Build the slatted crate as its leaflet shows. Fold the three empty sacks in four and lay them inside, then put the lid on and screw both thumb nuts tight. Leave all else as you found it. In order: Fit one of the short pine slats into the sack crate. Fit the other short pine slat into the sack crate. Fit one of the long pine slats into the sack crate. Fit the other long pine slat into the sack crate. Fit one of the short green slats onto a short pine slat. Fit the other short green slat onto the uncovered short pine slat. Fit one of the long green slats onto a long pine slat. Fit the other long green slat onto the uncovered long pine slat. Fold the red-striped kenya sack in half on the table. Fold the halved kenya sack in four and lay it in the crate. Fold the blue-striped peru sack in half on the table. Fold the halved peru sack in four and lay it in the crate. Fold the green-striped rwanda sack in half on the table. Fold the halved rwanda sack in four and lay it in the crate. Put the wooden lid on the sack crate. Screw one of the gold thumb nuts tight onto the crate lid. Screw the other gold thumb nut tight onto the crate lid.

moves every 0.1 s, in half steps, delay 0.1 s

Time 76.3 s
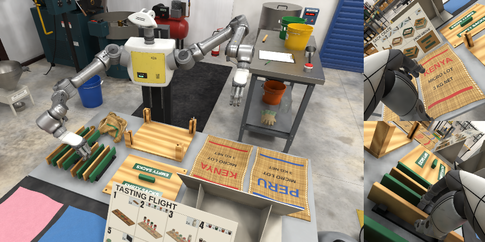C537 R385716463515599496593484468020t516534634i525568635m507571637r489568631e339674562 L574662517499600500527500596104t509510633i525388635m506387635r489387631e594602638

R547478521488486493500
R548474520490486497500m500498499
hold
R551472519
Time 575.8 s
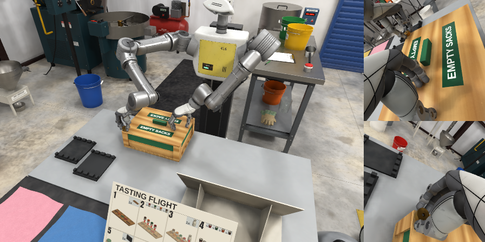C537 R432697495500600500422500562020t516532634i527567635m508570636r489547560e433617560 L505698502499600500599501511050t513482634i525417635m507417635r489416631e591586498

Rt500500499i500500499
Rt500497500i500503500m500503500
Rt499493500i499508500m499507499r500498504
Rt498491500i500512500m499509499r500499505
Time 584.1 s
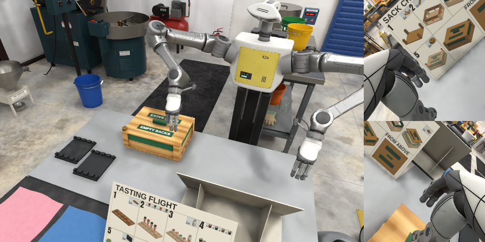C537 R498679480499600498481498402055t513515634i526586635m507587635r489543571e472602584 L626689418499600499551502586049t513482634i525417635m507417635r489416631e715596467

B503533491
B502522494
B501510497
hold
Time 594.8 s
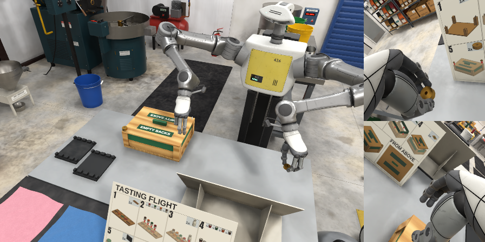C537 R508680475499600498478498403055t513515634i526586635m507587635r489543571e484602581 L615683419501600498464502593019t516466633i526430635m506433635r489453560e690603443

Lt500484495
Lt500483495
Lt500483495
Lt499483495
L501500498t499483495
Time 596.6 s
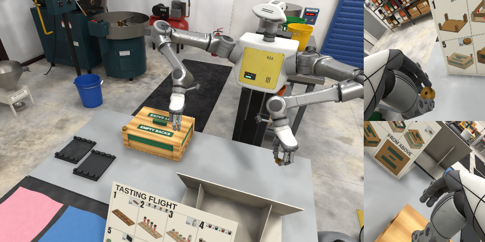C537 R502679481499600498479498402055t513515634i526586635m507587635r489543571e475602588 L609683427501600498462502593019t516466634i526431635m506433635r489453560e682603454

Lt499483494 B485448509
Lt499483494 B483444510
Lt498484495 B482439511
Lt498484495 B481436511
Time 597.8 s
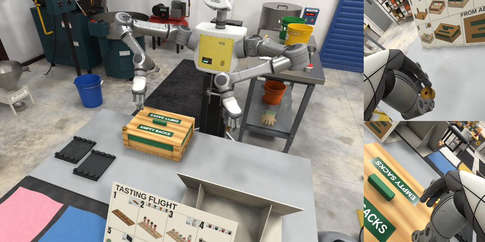C537 R450679526500600498488498401055t513515634i526586635m507587635r489543571e415602630 L561683482501600499454502589019t516466634i526431635m506433635r489453560e633603515

Lt498484495 B479427521
Lt498484495m500508497 B477432514
Lt498484495 B479438510
Lt498484495 B483445508
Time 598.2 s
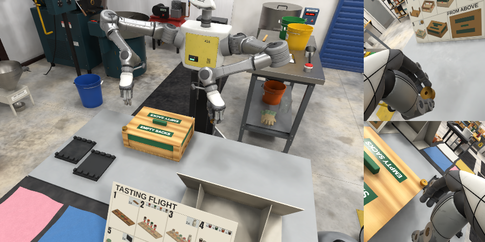C537 R431679540500600498493498400055t513515634i526586635m507587635r489543571e390601649 L544682500501600497450503587019t516466634i526431635m506433635r489453560e615600537

L511516486t498483495m500507497 B488453506
Lt498483495 B492461503
Lt498483495 B493465503
Lt498483494 B493469504
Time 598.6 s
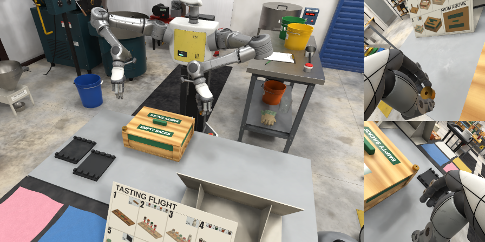C537 R418679551499600498495498400055t513515634i526586635m507587635r489543571e373601657 L532683514501600498448502585019t516467634i526431635m507433635r489453560e601601553

Lt498483494 B492472505
Lt497483494 B493478505
Lt497483495 B494485504
Lt497483495 B497492502
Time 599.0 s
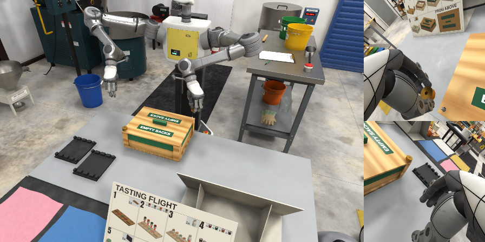C537 R407679556500600498496498400055t513515634i526586635m507587635r489543571e363601662 L522683521501600498447502585019t516467634i526431635m507433635r489453560e592601560

Lt497483495
Lt497483494
Lt497483494
Lt497483494
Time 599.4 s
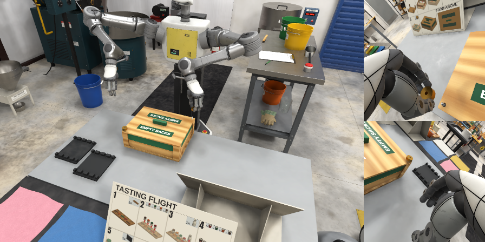C537 R408678557499600498497498400055t513515634i526586635m507587635r489543571e361601663 L523683522501600498446502584019t516467634i525431635m507433635r489453560e591601562

Lt497483495
Lt497483495
Lt497483495
Lt497483494
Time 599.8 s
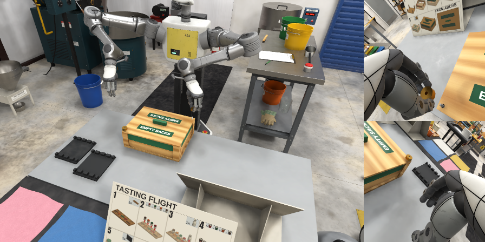C537 R407679557500600498497498400055t513515634i526586635m507587635r489543571e361601663 L522683522501600498447502585019t516467634i525431635m507433635r489453560e590601561

Lt497483494
Lt497483494
R505500504 L502500504t497483495
R511504496500496500500 L499500504500496500500t497483495
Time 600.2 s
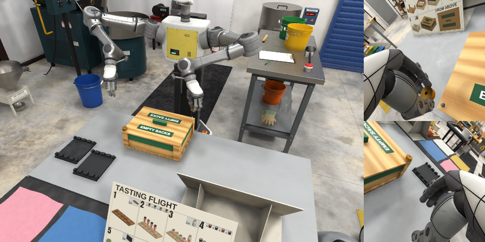C537 R407679557500600498497498400055t513515634i526586635m507587635r489543571e361601663 L522683522501600498446502584019t516467633i525431635m507433635r489453560e591601562

R521508483500492500500 L496502505500492500500t497483495
R537512468500486500500 L495506504500486500500t497483494
R554514456500480500500 L495510504500480500500t497483494
R563514448500476500500 L495512506500478500500t497483494
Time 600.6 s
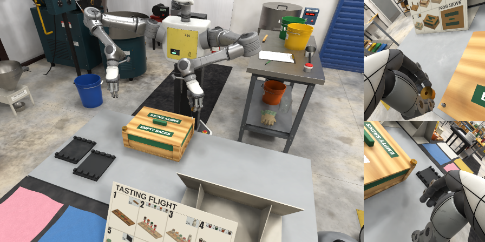C537 R413680553500600498503498400055t513515634i526586635m507587635r489543571e363602657 L523683522501600498442502581019t516467634i525431635m507433635r489453560e589601561

R570514445498474499500e557512374 L497512508500476500500t497483495
R572514447498476499500e564508378 L497510508500474500500t497483495
R570514448500476500500 L497508508500474500500t497483495
R569516450500476500500 L497510508501476498500t497483495
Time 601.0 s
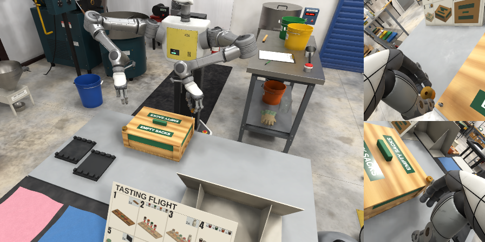C537 R427682540500600498520498402055t513515634i526586635m507587635r489543571e369603641 L522686522501600498429502570019t516467634i525431635m507433635r489453560e585603559

R569514450498476499500 L497510508501476498500t497483494
R560520455498478499500 L495512506500474500500t497483494
R552524459500480500500 L495512506500474500500t497483494
R543528465500482500500 L495512506500476500500t496483495e475524490
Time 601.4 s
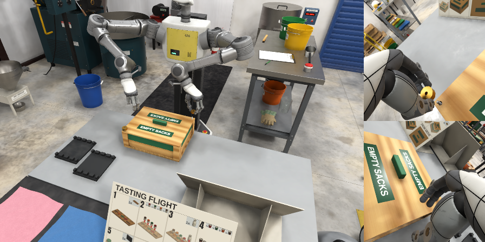C537 R441685529501600499537499407055t513515634i526586635m507587635r489543571e379604627 L522688523501600498417502556019t516467633i525431635m507433635r489453560e581605558

R535528471499484502500 L495510506500476500500t496483495
R528528476497486500500 L495508506500474500500t496483495
R526528480498488499500 L495510509502474501500t496483494
R517528488500492500500 L497512508502476501500t496483494e471518492
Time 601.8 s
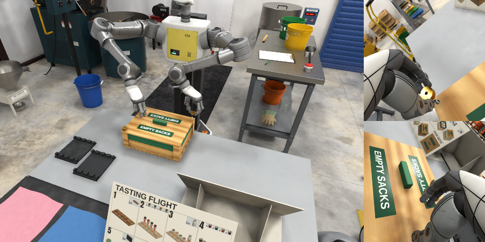C537 R450691521501600499548499412055t513515634i526586635m507587635r489543571e387606617 L522690523502600498408502540019t516467634i525431635m507433635r489453560e577606557

R510524497499496502500 L498510506500480500500t496483494e466504494
R502520504499498502500 L495504506500486500500t496483495e474510495
R498520509 L495502506500490500500t496483495e482524494
R498520509 Lt496483495e485526493
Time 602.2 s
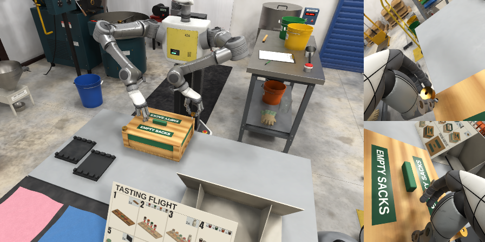C537 R452695517501600499552499415055t513515634i526586635m507587635r489543571e390608613 L522692523501600499403502526019t516467633i525431635m507433635r489453560e573604557

R498520509 Lt496483494
R498516509 Lt496483494
Lt496483494
R497508510 Lt496483495
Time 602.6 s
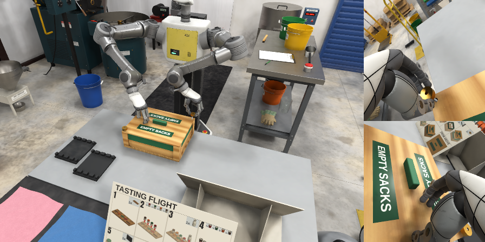C537 R452698517501600499553499415055t513515634i526586635m507587635r489543571e390610613 L522692523501600499403502524019t516467634i525431635m507433635r489453560e573604557

Lt496483495
R498508509 Lt496483495
Lt496483494
Lt496483494
Rt500500501 Lt496483494
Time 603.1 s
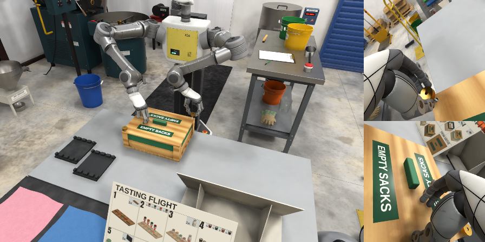C537 R452698517501600499553499415055t513515634i526586635m507587635r489543571e390611613 L522692523501600499403502524019t516467634i525431635m507433635r489453560e573604557

L495502506t496483495
L492502507t496483495
Rt500499500 L492502507t496483495
Lt496483494
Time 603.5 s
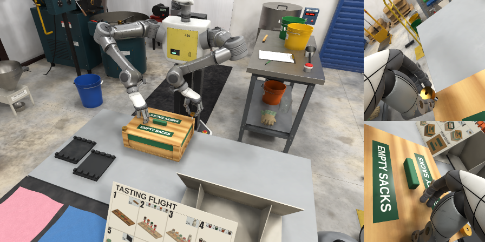C537 R452698517500600499552499415055t513515634i526586635m507587635r489543571e391610613 L522692523501600499403502524019t516467634i525431635m507433635r489453560e572605557

Lt496483494
Lt496483494
Lt496483495
L496500505500502500500t496483495
L496502505500508500500t495483495
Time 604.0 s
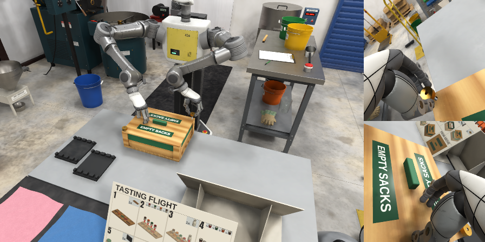C537 R452698517500600499552499415055t513515634i526586635m507587635r489543571e391610613 L521692523501600499403502524019t516467633i525431635m507433635r489453560e572605557

L496504505500514500500t495483494
L496506505500518500500t495483494
L498506503500518500500t495483494
L498504503500516500500t495483495
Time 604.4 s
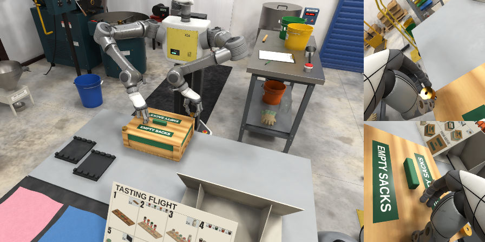C537 R452698517500600499552499415055t513515634i526586635m507587635r489543571e391610613 L521693523501600499406502533019t516467634i525431635m507433635r489453560e573605557

L496504505500512500500t495483495
L495502506500508500500t495483495
Lt495483494
L496500505t495483494
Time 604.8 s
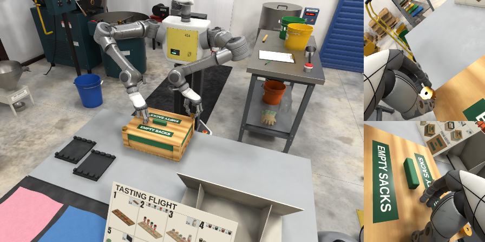C537 R452698517500600499552499415055t513515634i526586635m507587635r489543571e391610613 L521694523501600499409502542019t516467634i525431635m507433635r489453560e574605557

Lt495483494
Lt495483495
Lt495483495
Lt495483495
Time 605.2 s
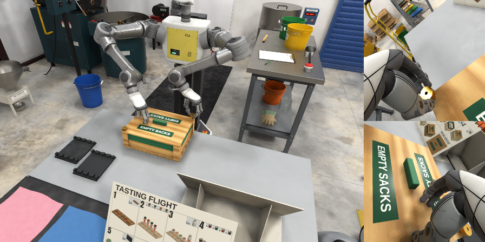C537 R452698517500600499552499415055t513515634i526586635m507587635r489543571e391610613 L521694523501600499409502542019t516467634i525431635m507433635r489453560e575605557

L495502504t495483494
Lt495483494
L495504504t495483494
L496504505t495483495
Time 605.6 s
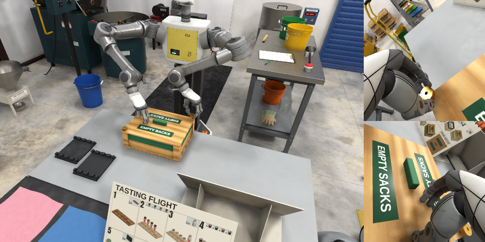C537 R452698517500600499552499415055t513515634i526586635m507587635r489543571e391611613 L521694523501600499409502542019t516467634i525431635m507433635r489453560e574605557

L496506505t495483495
L496506505t495483494
L496508505t495483494
L496508505t495483494
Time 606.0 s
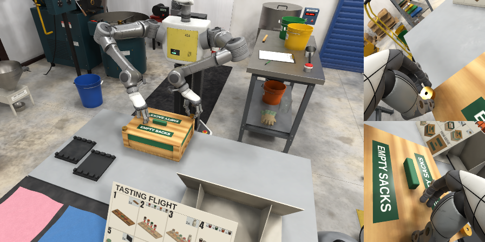C537 R452698517500600499552499415055t513515634i526586635m507587635r489543571e391611613 L521695523501600499409502542019t516467634i525431635m507433634r489453560e574606557

L496506505t495483494
L496506505t495483494
L496506505t495483495
Lt495483495
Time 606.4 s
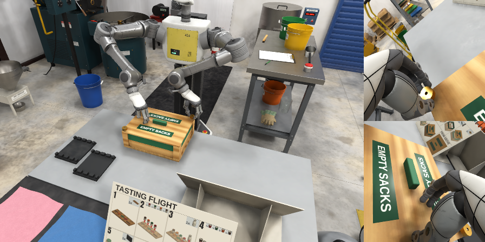C537 R452698517500600499552499415055t513515634i526586635m507587635r489543571e391611613 L521696523501600499409502542019t516467633i525431635m507433634r489453560e574607557

Lt495483494
Lt495483494
Lt495483494
Lt494483494
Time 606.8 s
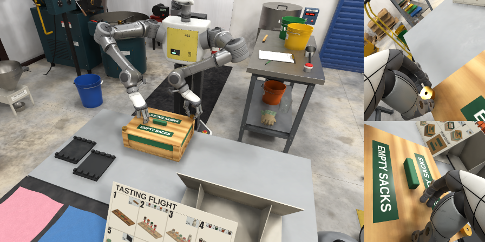C537 R452698517500600499552499415055t513515634i526586635m507587635r489543571e391611613 L521696523501600498409502542019t516467633i525431635m507433634r489453560e574607556

Lt494483494
L495504504500502500500t494483494
L496504505500510500500t494483494
L496502505500520500500t494483495
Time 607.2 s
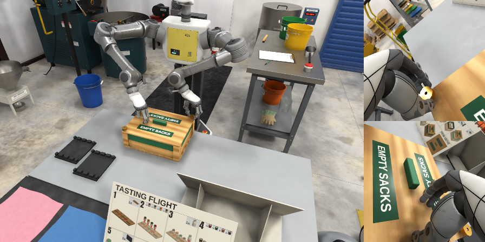C537 R452698517500600499552499415055t513515634i526586635m507587635r489543571e391611613 L521697523502600498410502543019t516467633i525431635m507433634r489453560e574607556

L496504505500528500500t494483495
L496504505500534500500t494483495
L496502505502538501500t494483495
Rt500499499 L498504503502540501500t494483494e523512503
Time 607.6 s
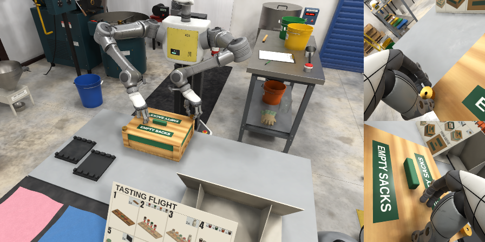C537 R452698517500600499552499415055t513515634i526586635m507587635r489543571e391611613 L521697523501600498419502559019t516467633i525431635m507433634r489453560e577607557

L498504503500538500500t494483494
L496502505500538500500t494483495i499509498
Rt500499500 L496504505500538500500t494483495
L496504505500538500500t494483495
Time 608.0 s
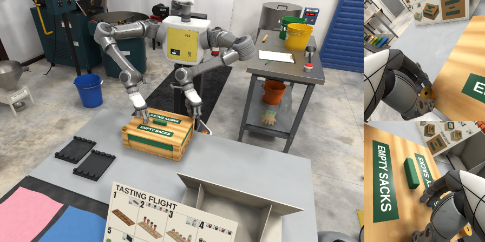C537 R452698517501600499553499415055t513515633i526586635m507587635r489543571e390611613 L521697523501600498439502579019t516467633i525431635m507433634r489453560e583605558

Rt500499501 L496504505500538500500t494483494
L496504505500538500500t494483494
Rt500500501 L496504505500538500500t494483494e537512508
L496504505500538500500t494483494
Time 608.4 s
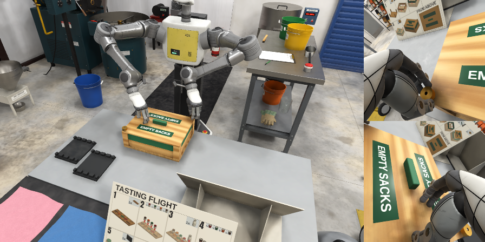C537 R452698517501600499553499415055t513515634i526586635m507587635r489543571e390611613 L521697523501600497466503594019t516467633i526431635m507433634r489453560e590605560

L496504505500538500500t494483494
L496504505500538500500t494483494
L496504505503538500500t494483495
L496504505503540500500t494483495
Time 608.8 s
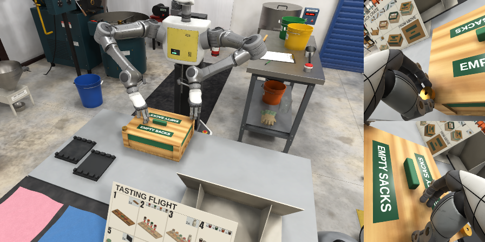C537 R452698517500600499552499415055t513515634i526586635m507587635r489543571e390611613 L522697523500600497493503600019t516467633i526431635m507433634r489453560e597605563

L496504505500540500500t494483495e531510512
L496504505500538500500t494483494
L496504505500538500500t494483494
L496504505502538501500t494483494
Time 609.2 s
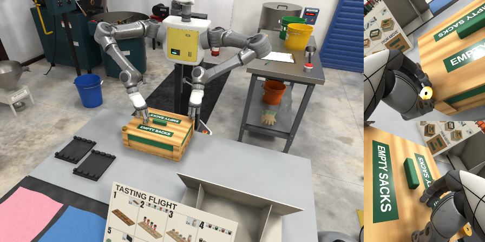C537 R452698517500600499552499415055t513515634i526586635m507587635r489543571e390611613 L522697523500600497521503598019t516467633i526431635m507433634r489453560e604604566

L498504503502538501500t494483495
L496504505500538500500t494483495
L496502505500538500500t494483495m500506498
L496504505500538500500t494483494e503500502
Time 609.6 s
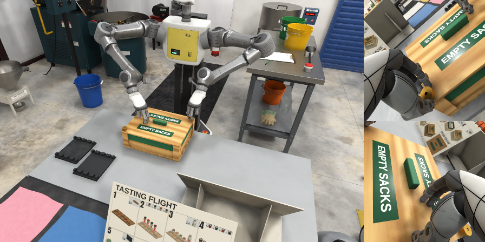C537 R452698517500600499552499415055t513515634i526586635m507587635r489543571e390611613 L522697523499600497547503588019t516467633i526431635m507433634r489453560e610604569

L496504505502538501500t494483494
L496504505503538500500t494483494
L496504505501538498500t494483495
L496504505501538498500t494483495
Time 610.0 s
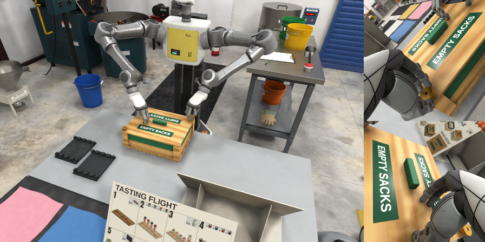C537 R452698517500600499552499415055t513515634i526586635m507587635r489543571e390611613 L522697523499600498570502572019t516467633i526432635m507433634r489453560e612601572

L497506508501538498500t494483495
L497506508503538500500t494482494
L497506508503538500500t494482494
L497506508500538500500t494482494
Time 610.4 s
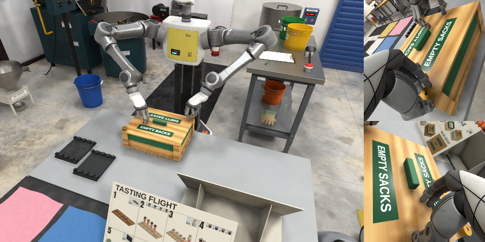C537 R452698517500600499552499415055t513515634i526586635m507587635r489543571e390611613 L521697523498600499587502550019t516468633i526432635m507434634r489453560e610596572

L497506508500538500500t494482494
L496504505500536500500t494482494e410470469
L495502504501536498500t494482494e422490467
L496504505501538498500t494482494m500505498
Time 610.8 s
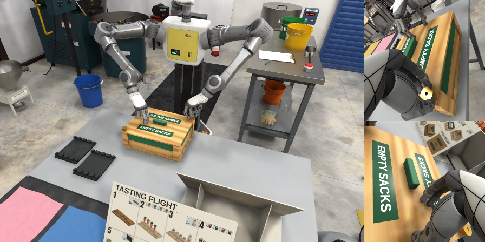C537 R452698517500600499552499415055t513515634i526586635m507587635r489543571e390611613 L521696523497600498597503524019t516468634i526432635m507434634r489453560e602587571

L498504506501538498500t494481494m500504498e446526466
L498504506501538498500t494481494e453536466
L498504506501538498500t494481494e454542464
L498504506501538498500t494481494e459548465
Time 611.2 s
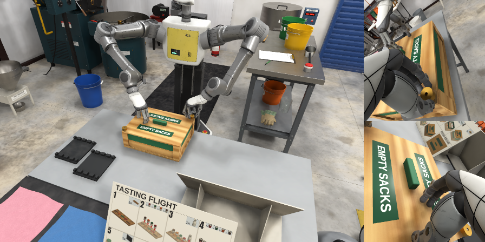C537 R452698517500600499552499415055t513515634i526586635m507587635r489543571e390611613 L521697523497600499600503496019t516468634i526432635m507434634r489453560e595585569

L498504506501538498500t494481494e464558465
L498504506500538497500t494481494e464560465
Rt500500499 L498504503500536497500t494481494e467566464
L498504503501536498500t494481494e464568465
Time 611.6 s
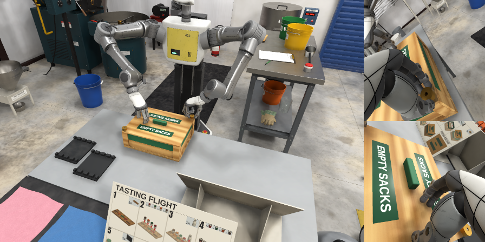C537 R452698517500600499552499415055t513515634i526586635m507587635r489543571e390611613 L521697523498600499595502468019t516468634i526432635m507434634r489453560e592588566

L498504506501538498500t494481494e464572465
L498504506501538498500t494482494e466576466
L499504504501538498500t494481494e461578465
Rt500501500 L498504506501538498500t494481494e457576467
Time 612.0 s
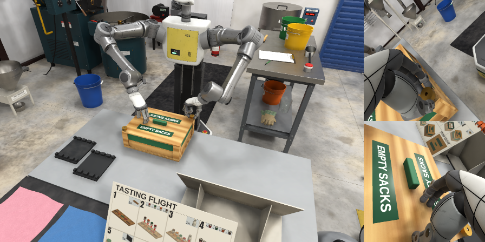C537 R452698517501600499552499415056t513514633i526586635m507586635r489543571e390611613 L521697523497600500583502444019t516468633i526432635m507434634r489453560e589594563

Rt500501501 L498504506500538497500t494482494e454578467
L498504506500536497500t494481494e453578469
L498504506500536497500t494482494e452578470
L498504506501538498500t494482494e448578472
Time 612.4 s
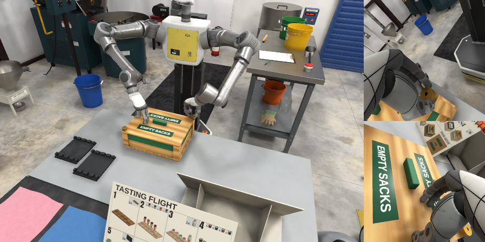C537 R452698517501600499552499415056t513515634i526586635m507587635r489543571e390611613 L521697523498600501566502425019t516468633i526432635m507434634r489453560e586600560

L498504506501538498500t494481494
L498504506500538497500t494482494
L498504509500538497500t494482494
L497504510502538497500t494483495i498509497
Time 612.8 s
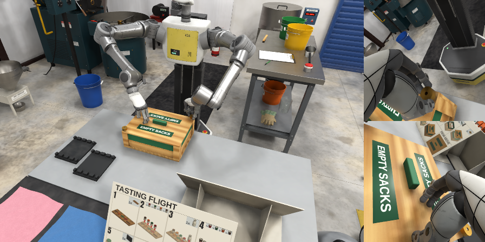C537 R452698517500600499552499415055t513515634i526586635m507587635r489543571e390611613 L521697523499600501540501408019t516467633i526431635m507433634r489453560e581604558

L497506513502538497500t493483495
L499506514501540498500t493483495
L498506516501540498500t493484495
L498506516501540498500t493483495
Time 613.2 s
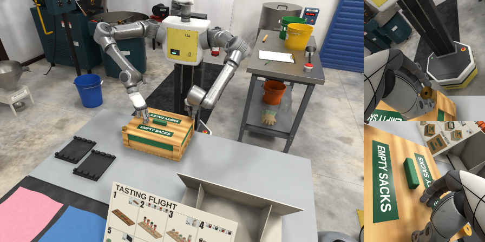C537 R452698518500600499552499415055t513515634i526586635m507587635r489543571e390611613 L521697523499600501514502401019t516467633i525431635m507433634r489453560e574606557

L498506516502540497500t493484495i499510497
L498506516502540497500t493483495
L498506516501540498500t493484494
L499506514501540498500t493484494
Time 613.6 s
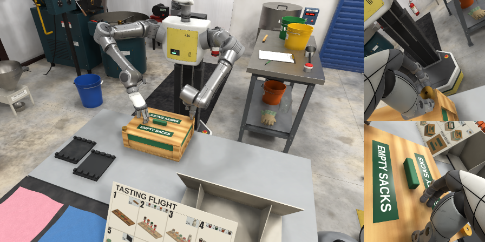C537 R452698517500600499552499415055t513515634i526586635m507587635r489543571e391611613 L521697523500600501490501401019t516467634i526431635m507433634r489453560e567606556

L499506514501540498500t493484494
L500504513501540498500t493484495
L499504512501538498500t493484495
L500504510501536498500t493484495
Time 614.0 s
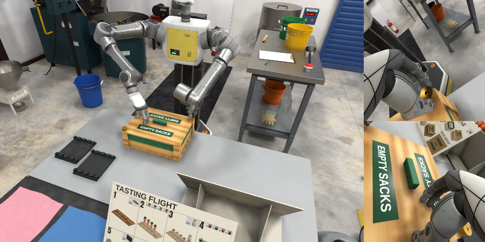C537 R452698517500600499552499415055t513515634i526586635m507587635r489543571e391610613 L521697523500600501459501409019t516467633i526431635m507433634r489453560e562605556

L500504510501528498500t493484495
L500504510501520498500t493484495
Lt493484495
Lt493484495
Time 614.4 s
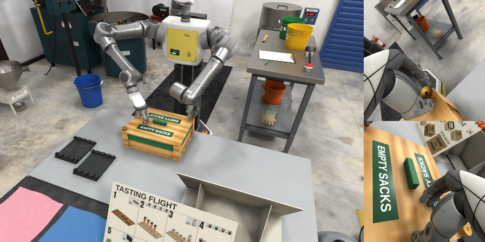C537 R452698517500600499552499415055t513515634i526586635m507587635r489543571e391610613 L521697523501600501444502417019t516467633i526431635m507433634r489453560e559604557

Lt493484495
Lt493484495
Lt496490497i499506498m500503499
L501504508500502500500t499498500i500501500m500501500
Lt500501500i500499500m500499500
